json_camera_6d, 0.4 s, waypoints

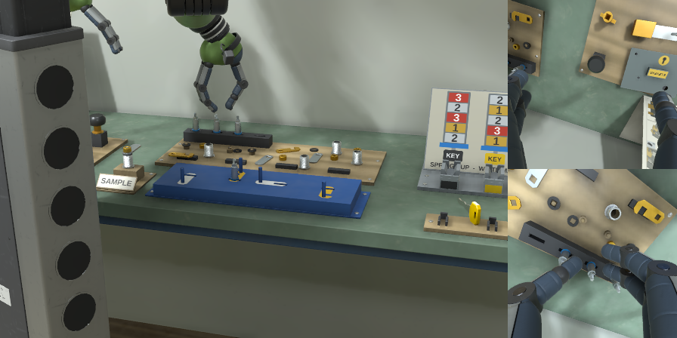R -71 -141 1643, -3 94 33, -94 9 -32, 20, tips 0 -20 145, 12 18 147, -12 18 146. L -363 -252 1630, 16 93 34, -98 11 15, 126, tips 0 75 145, 12 -74 147, -12 -74 147. Base. Camera 552, -1 -94 -35
{"right": {"position": [-0.071, -0.141, 1.643], "rotation": [0.331, 0.322, -0.887, -0.943, 0.086, -0.321], "gripper": 0.020, "thumb": [0.000, -0.020, 0.145], "index": [0.012, 0.018, 0.147], "middle": [-0.012, 0.018, 0.146]}, "left": {"position": [-0.363, -0.252, 1.630], "rotation": [-0.104, 0.353, -0.930, -0.982, 0.113, 0.152], "gripper": 0.126, "thumb": [0.000, 0.075, 0.145], "index": [0.012, -0.074, 0.147], "middle": [-0.012, -0.074, 0.147]}, "base": [0.000, 0.000, 0.000]}

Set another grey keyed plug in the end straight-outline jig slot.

{"right": {"position": [-0.079, -0.145, 1.692], "rotation": [0.331, 0.328, -0.885, -0.944, 0.094, -0.318], "gripper": 0.021, "thumb": [0.000, -0.020, 0.145], "index": [0.012, 0.018, 0.146], "middle": [-0.012, 0.018, 0.146]}, "left": {"position": [-0.364, -0.252, 1.631], "rotation": [-0.104, 0.353, -0.930, -0.982, 0.113, 0.152], "gripper": 0.126, "thumb": [0.000, 0.075, 0.145], "index": [0.012, -0.074, 0.147], "middle": [-0.012, -0.074, 0.147]}, "base": [0.000, 0.000, 0.000]}
